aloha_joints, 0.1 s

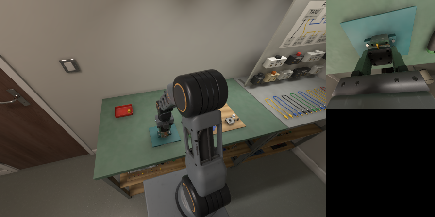R joints -4 22 124 0 35 5, 429 28 83, -1 0 -100, -1 -100 0, 48. Torso joints 567. Base. Head -15 47. Camera 17 146 714, 66 -18 -73, -26 -97 0
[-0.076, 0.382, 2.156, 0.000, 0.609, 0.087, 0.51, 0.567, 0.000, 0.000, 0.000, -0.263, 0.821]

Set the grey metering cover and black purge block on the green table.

[-0.089, 0.361, 2.114, -0.005, 0.663, 0.104, 0.43, 0.567, 0.000, 0.000, 0.000, -0.262, 0.821]
